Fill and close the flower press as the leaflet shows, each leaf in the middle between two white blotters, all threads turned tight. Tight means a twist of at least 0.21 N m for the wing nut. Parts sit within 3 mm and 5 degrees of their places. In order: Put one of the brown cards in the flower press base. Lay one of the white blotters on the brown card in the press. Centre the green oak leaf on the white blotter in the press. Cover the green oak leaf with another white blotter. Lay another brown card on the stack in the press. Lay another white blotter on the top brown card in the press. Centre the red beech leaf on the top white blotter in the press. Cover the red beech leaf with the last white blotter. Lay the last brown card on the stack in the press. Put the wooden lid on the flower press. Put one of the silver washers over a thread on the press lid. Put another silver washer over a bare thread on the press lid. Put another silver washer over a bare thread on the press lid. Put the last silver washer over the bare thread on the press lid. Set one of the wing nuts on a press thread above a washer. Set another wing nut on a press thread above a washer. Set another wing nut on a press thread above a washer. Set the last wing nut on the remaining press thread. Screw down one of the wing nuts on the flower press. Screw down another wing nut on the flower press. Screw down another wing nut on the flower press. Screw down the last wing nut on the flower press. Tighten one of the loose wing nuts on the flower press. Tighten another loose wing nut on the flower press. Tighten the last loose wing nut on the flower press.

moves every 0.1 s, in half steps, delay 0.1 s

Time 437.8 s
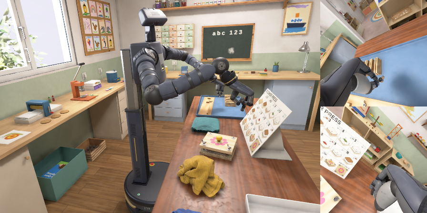C521 R584585456501600499596499474000t521544580i517548625m506543574r490540566l478539560e495569468 L624628655501600500401501485000t516460624i517447626m507455563r490457556l478458551e557552716

B500500418
B500500417
L492500501500500498500 B501500417
B501500419
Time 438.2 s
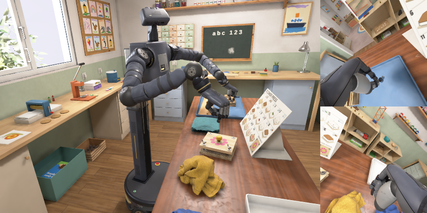C521 R550587433499600500587501451000t521544580i517548625m506543574r490540566l478539560e462569467 L636630616499600500400499509000t516460624i517447626m507455563r490457556l478458551e582552693

B500500422
B499500426
B499500431
B500500438
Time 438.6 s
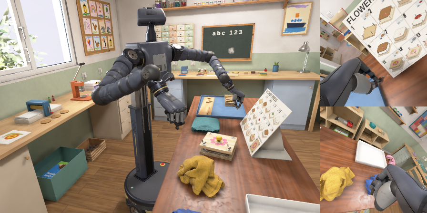C521 R507586422500600499574500433000t521544580i517548625m506543574r490540566l478539560e430568475 L633629581500600500405500531000t516460624i517447626m507455563r490457556l478458551e601552667

B500500445
B500500452
R502500502 L500500502 B500500460
L502502504 B500500469
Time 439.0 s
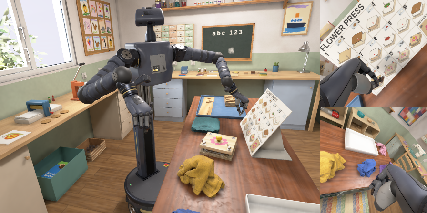C521 R479587419500600500562500422000t521544580i517548625m506543574r490540566l478539560e409568485 L629630556500600500411500546000t516460624i517447626m507455563r490457556l478458551e610552645

B500500479
L504504502 B500500489
R506502501 L504504502
hold
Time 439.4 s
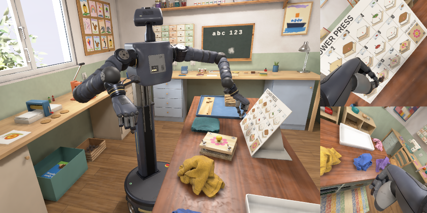C521 R470587419500600500558500418000t521544580i517548625m506543574r490540566l478539560e401568490 L626630548500600500414500551000t516460624i517447626m507455563r490457556l478458551e613552636

hold
hold
L500502500
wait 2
L490498479498508500500
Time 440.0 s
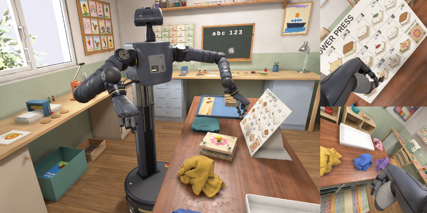C521 R470587419500600500558500419000t521544580i517548625m506543574r490540566l478539560e402568489 L626630549500600500414500551000t516460624i517447626m507455563r490457556l478458551e613552637

L478494456498516500500
L465490430498526498500
L454488413496532498500
L451488405496534498500
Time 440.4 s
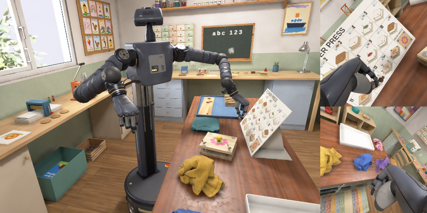C521 R470586419499600500558500419000t521544580i517548625m506543574r490540566l478539560e402568489 L621628538501600499422502563000t516460624i517447626m507455563r490457556l478458551e613553632

L453486405496534498500e504500434
L453486407496536498500
L453488409496536498500
L456502417496532500500
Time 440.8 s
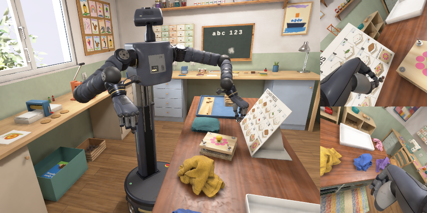C521 R470587419499600500558500419000t521544580i517548625m506543574r490540566l478539560e402569489 L610625518502600496441505580000t516460624i517447626m507455563r490457556l478458551e614555617

L463516428496526500500
L475538451496518500500
L487552471496512500500
L495550487e492516483
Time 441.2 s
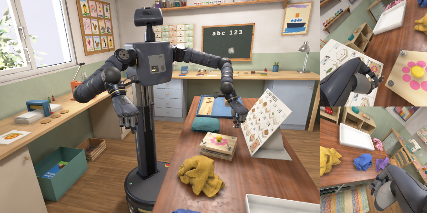C521 R470587419500600500558500419000t521544580i517548625m506543574r490540566l478539560e402568489 L603629504502600493456507589000t516460624i517447626m507455563r490457556l478458551e612558605

L498540498
L500522500
hold
hold
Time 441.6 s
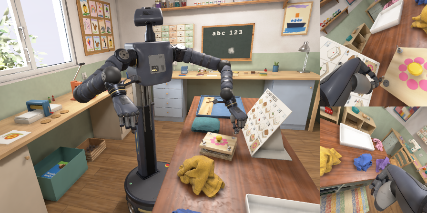C521 R470587419500600500558500419000t521544580i517548625m506543574r490540566l478539560e402568489 L603636503502600492457507590000t516460624i517447626m507455563r490457556l478458551e610562602

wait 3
L502504502
hold
L502502502
hold
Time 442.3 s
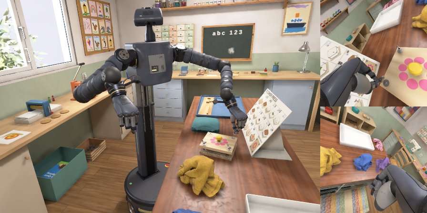C521 R470587419500600500558500419000t521544580i517548625m506543574r490540566l478539560e402568489 L603636503502600492457508590000t516460624i517447626m507455563r490457556l478458551e610562602

hold
L496510502500500496500
L490516503499500494500
L490518503
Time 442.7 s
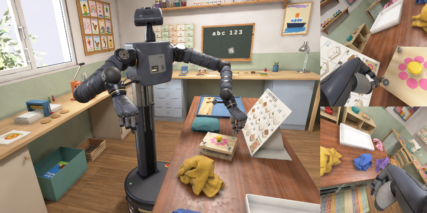C521 R470587419500600500558500419000t521544580i517548625m506543574r490540566l478539560e402568489 L602637503503600492457508590000t516460624i517447626m507455563r490457556l478458551e610562603

L498516502498500498500
L502516500
L502514500
L502510500
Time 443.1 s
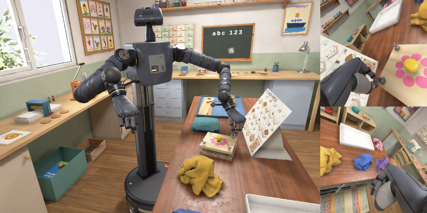C521 R470587419500600500558500419000t521544580i517548625m506543574r490540566l478539560e402568489 L601640504505600491457510590000t516460624i517447626m507455563r490457556l478458551e609565602

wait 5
Lt503492497i501508497
Lt501497499i500503499
Lt500501500i500499500
Lt500502500i500498500
Lt500503500i500497500
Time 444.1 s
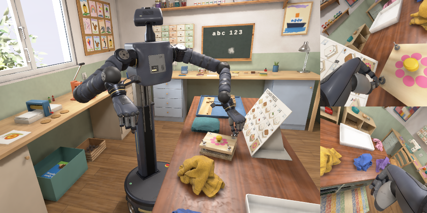C521 R470587419500600500558500419000t521544580i517548625m506543574r490540566l478539560e402568489 L601640504505600491457510590000t516460624i517445626m507455563r490457556l478458551e609565602

Lt500504500i500496500
Lt500505500i499495499m500502503r500502504l501502502
Lm500501503r500501503l500501503
Lt499502500i499498500m500501507r500502506l501502505
